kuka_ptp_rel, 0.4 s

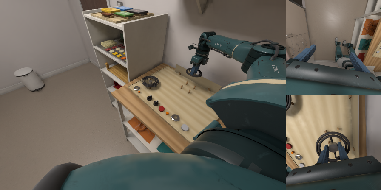R joints 81 76 -88 52 -87 83 -30, 412 -663 153, 1 0 -100, 11 -99 0, 29. L joints -4 133 35 104 139 -101 34, 328 296 493, 0 0 -100, 0 -100 0, 110. Torso joints 495. Base. Head -34 46. Camera 96 -46 565, 58 -39 -72, -56 -83 0

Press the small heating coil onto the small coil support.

R: PTP_REL {A1 -0.06, A2 0.75, A3 0.08, A4 0.71, A5 0.19, A6 -0.16, A7 -0.06}
R: GRIP(18.3)
L: PTP_REL {A1 0.84, A2 -0.14, A3 0.14, A4 0.67, A5 0.29, A6 -0.20, A7 0.57}
SET_base({forward -10.0, left -2.6, turn_left -0.71})
